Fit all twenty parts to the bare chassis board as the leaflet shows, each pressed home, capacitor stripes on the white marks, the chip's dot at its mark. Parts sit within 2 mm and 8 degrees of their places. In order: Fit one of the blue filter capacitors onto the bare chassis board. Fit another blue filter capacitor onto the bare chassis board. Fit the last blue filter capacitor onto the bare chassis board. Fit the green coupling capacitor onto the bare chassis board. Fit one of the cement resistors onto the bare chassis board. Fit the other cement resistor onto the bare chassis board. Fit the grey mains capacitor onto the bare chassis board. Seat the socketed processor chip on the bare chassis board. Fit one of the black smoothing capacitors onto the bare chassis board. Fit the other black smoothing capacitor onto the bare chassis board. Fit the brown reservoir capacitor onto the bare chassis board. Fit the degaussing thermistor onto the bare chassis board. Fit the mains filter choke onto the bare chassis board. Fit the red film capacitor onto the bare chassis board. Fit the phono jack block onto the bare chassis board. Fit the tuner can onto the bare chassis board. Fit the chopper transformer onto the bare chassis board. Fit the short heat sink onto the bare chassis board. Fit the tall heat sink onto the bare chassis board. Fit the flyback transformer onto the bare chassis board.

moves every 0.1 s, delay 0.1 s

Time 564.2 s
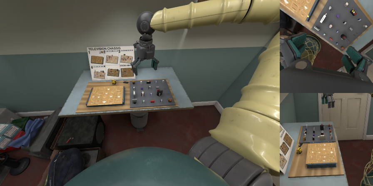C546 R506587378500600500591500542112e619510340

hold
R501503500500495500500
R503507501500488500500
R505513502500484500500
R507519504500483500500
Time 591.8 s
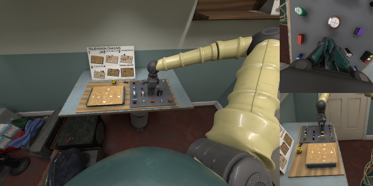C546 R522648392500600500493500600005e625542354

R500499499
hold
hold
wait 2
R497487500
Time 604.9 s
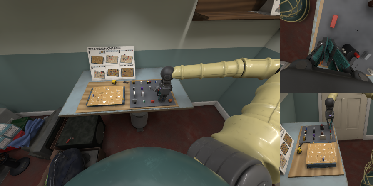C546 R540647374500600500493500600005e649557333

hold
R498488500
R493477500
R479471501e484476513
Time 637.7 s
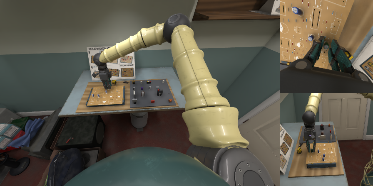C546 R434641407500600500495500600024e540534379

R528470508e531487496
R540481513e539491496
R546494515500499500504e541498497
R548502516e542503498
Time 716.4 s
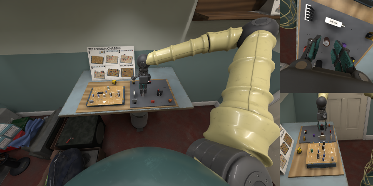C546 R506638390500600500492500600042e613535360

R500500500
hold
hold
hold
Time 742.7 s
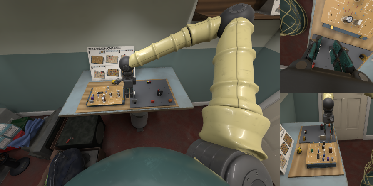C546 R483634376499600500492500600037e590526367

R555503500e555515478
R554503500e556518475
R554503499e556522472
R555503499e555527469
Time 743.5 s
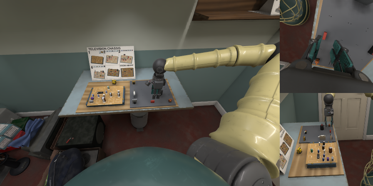C546 R530637376499600500492500600037e639546342

R549503499
R546504499
R543506499
R532508500
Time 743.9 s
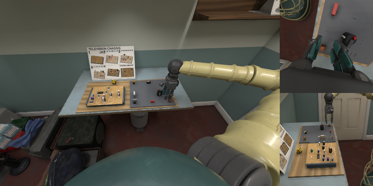C546 R553638375499600500492500600037e660577319

R517511500
R506509500
hold
hold
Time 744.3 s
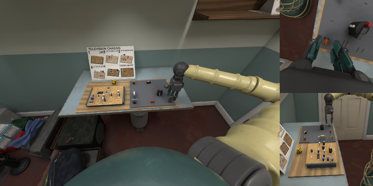C546 R558642375500600499492500600037e662584315

hold
hold
hold
hold
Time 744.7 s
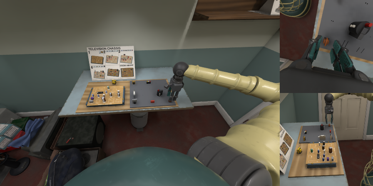C546 R558642375500600500492500600037e662583315

hold
hold
R500502500500500500496
R498510499
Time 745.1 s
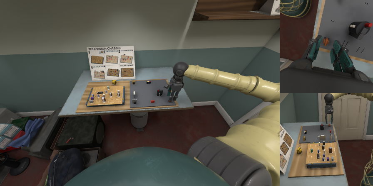C546 R558642375500600500492500600037e662583315

R497517498
R498517498
R499513499
R500507499
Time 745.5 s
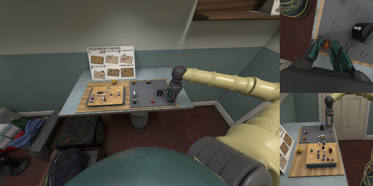C546 R557649374500600499492501600033e662582316

hold
hold
R499499500501500500467
hold
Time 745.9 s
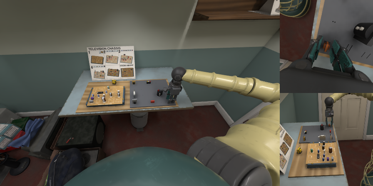C546 R557649374500600500492500600033e662583316

hold
hold
hold
R500499500
R500497500
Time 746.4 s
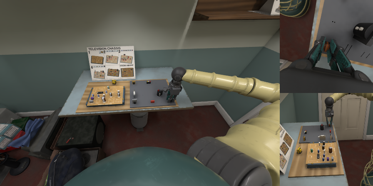C546 R557649374500600500492500600018e662583316

R499494499
R499492499
hold
R500498500
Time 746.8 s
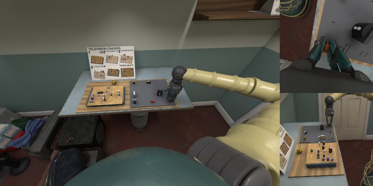C546 R557647374500600501492499600018e662583316

hold
hold
R491492499
R481485499
R469485499
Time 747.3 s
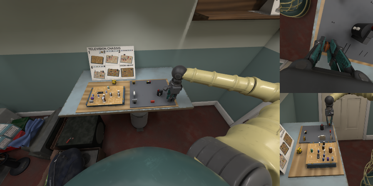C546 R556646374500600500492500600018e661581317

R459490498
R453492498e463441542
R450492498e458448541
R449492498e455453539
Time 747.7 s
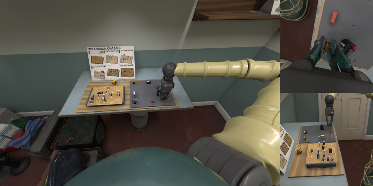C546 R540641374501600501492500600018e650557333

R447491499e450457538
R445491499e446463536
R444491498499500501500e445469533
R445491498
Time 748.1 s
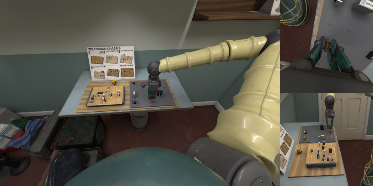C546 R518638374501600501492500600018e627538350

R445491498
R445492498e446480523
R445491498e447485520
R445491499e447487518
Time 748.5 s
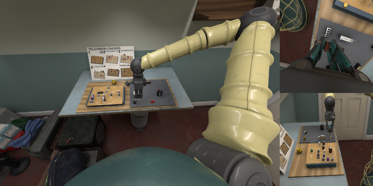C546 R491634373501600500492500600018e597525364

R445491499e446488515
R445492498e447490513
R445492498e448493510
R445491499e448494508
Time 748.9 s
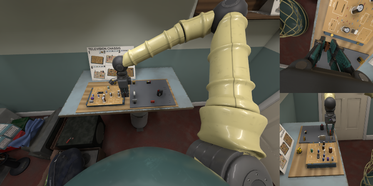C546 R471631373501600500492500600018e579521369

R445491499e449495506
R444491499e449497505
R444492499e450499503
R446496499e450502502
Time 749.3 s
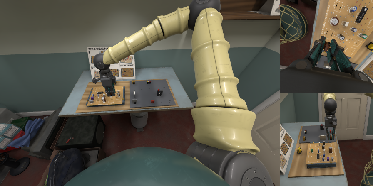C546 R444627373501600500492500600018e550519372

R448505499e450507502
R455517499e455513503
R469531500e465518505
R484534501e479519506
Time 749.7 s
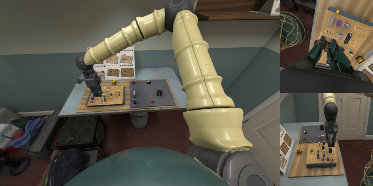C546 R425630372501600500492500600018e534521373

R494526501
R499515500
R500506500
hold
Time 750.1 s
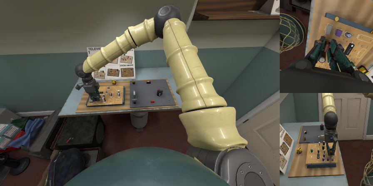C546 R420641372500600500492500600018e527527375

hold
hold
hold
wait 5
R500502500
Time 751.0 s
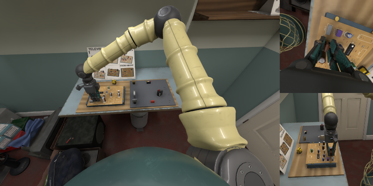C546 R420642372500600500492500600018e527528375

R499504500500501500500
R499505499
R500505499
R500505500
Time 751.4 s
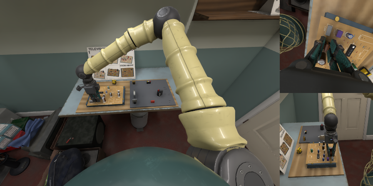C546 R420643372500600500493500600018e526528375

R500505500
R500504500
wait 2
R500506500
R500508500
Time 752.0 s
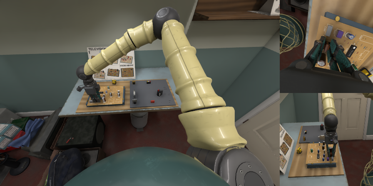C546 R420644372500600500493500600018e526529376

R500511500
R500513500
hold
hold
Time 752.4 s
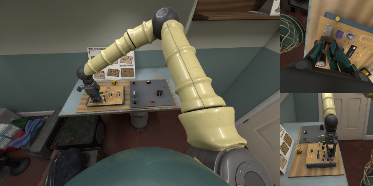C546 R420645373500600501493499600018e525529376

R500508500e500507503
R500503500
R500500500
R500498500
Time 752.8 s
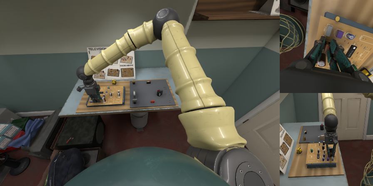C546 R420645372500600500493500600018e526529376

R500497500
hold
hold
R500498500
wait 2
R500498500500500500518
hold
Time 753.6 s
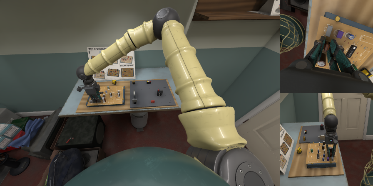C546 R420645372500600500493500600018e526529375

hold
hold
hold
hold
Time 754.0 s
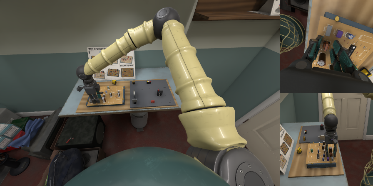C546 R420644372500600500493500600036e526529375

hold
R500488499
R503474499e510488496
R515463500e523482495
R530463500e537480495
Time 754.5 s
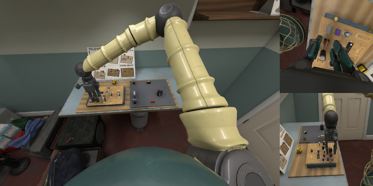C546 R422637372500600500493500600036e528526375

R544475501e548485497
R552491500499499499493e551492498
R555502501e552497498
R556506501e552500497
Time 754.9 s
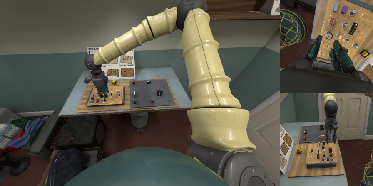C546 R444628372500600500492500600029e553519372

R556507500e553502496
R557508501e554504494
R556508501e555506492
R556508501e555509490
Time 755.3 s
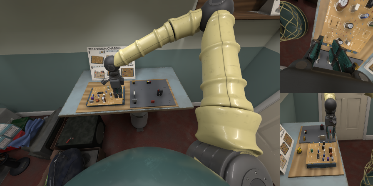C546 R465631373499600500492500600029e570520371

R556508501e556509487
R556507500e556511484
R556507500e557513481
R556508501e558517479
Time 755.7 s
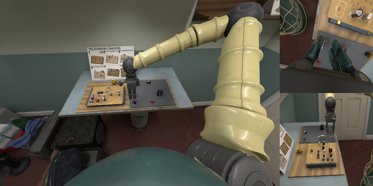C546 R489634372499600500492500600029e595525365

R557508501e559522476
R556508501
R552508501501500499500
R544510500
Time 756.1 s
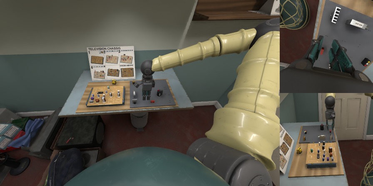C546 R513638373499600500492500600029e620534354

R529512500500500499500e528522484
R514513500
R504509501
R500503500
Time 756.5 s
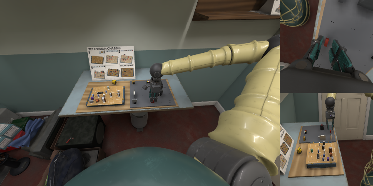C546 R524643372499600500492500600029e634543346

hold
hold
hold
hold
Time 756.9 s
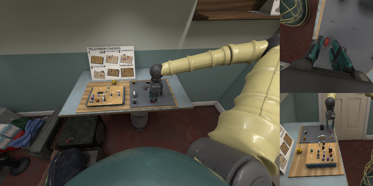C546 R524643373500600500492500600029e633543346

hold
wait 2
R499509499500500500496
R499518499500499500500
R499519499
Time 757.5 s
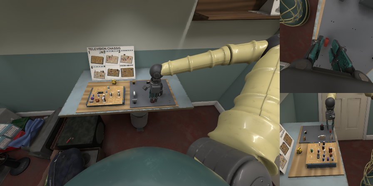C546 R524645372500600500492500600025e632543348

R499513500
R499506499
hold
R500500499
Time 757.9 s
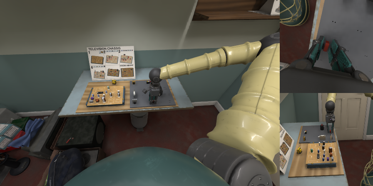C546 R523650372500600500491500600025e631544349

R500500500500500500475
hold
hold
hold
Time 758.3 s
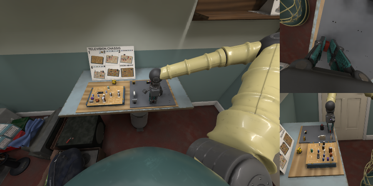C546 R523650372500600500491500600010e631544349

hold
R500498500
R500497500
R500494499
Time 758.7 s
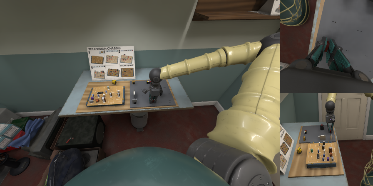C546 R524650372500600500491500600010e631544349

R499493499
R499495500
R499498500
hold
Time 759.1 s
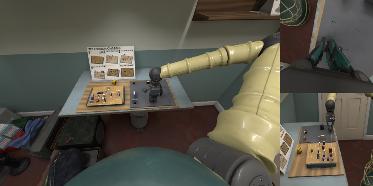C546 R524648372500600500491500600010e632543348

hold
R497489500e500499499
R491479502e497493500
R478476506e482481509
R464479511e465473519
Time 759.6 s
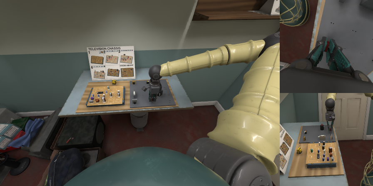C546 R522643373500600500491500600010e631542348

R455485514e453474525
R452491514e450479526
R451494514e450483524
R451495515e451487522
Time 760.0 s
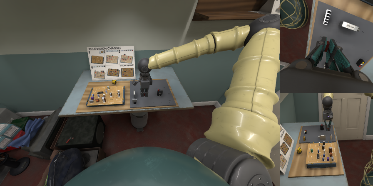C546 R502636379501600500491500600010e607529361

R451496515500501501500e452491520
R451496515e452492518
R451496515e453495516
R451496515e453497514
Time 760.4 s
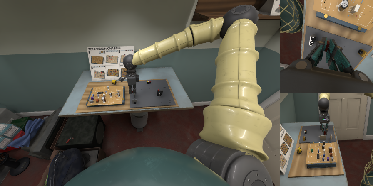C546 R483635385501600499492501600010e590526367

R452496515e454498512
R452496515e454501511
R451498516e454503510
R453503515e455506509
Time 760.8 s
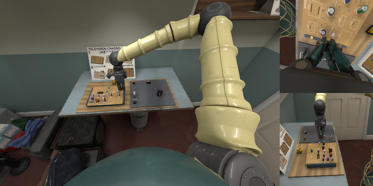C546 R462633392501600499492501600010e570525373

R461512513e461510508
R472520509e470512507
R486521505e483512506
R496516503
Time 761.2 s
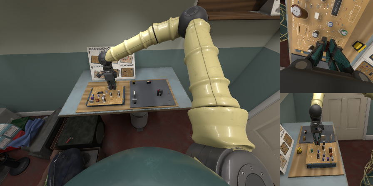C546 R445638397501600499492501600010e552529377

R500508501
R501502500
hold
hold
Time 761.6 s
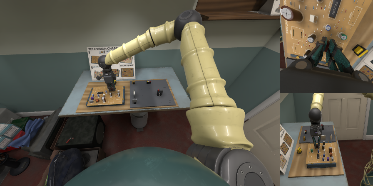C546 R444642398500600500492500600010e550531378

hold
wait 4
R500502500
R500505500
R500506500
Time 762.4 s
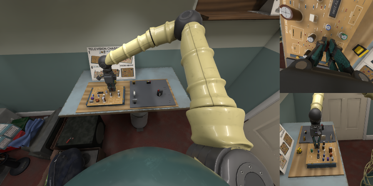C546 R444643398500600500492500600010e550531378

R500505500
R500505500
R500505500
R500505500500501500500
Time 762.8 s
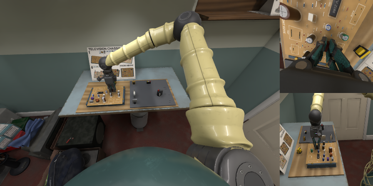C546 R444645398500600500492500600010e550532378

hold
hold
R500505500
R500508500
R500511500
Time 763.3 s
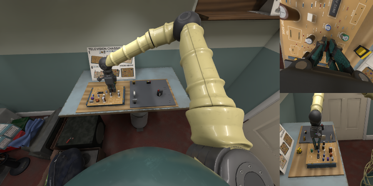C546 R444645398500600500493500600010e549532379

R500513500
Re500509503
hold
R500508500
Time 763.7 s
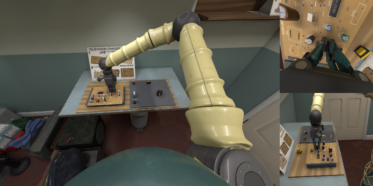C546 R444646398500600500493500600010e549533379

R500503500
R500500500
R500498500
R500497500
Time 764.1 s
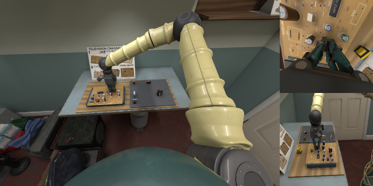C546 R444645398500600500493500600010e549532378

hold
hold
R500498500
hold
hold
R500498500500500500511
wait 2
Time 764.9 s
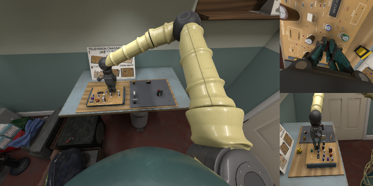C546 R444645398500600500493500600022e549532378

hold
hold
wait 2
R500489500
R503478501e509492497
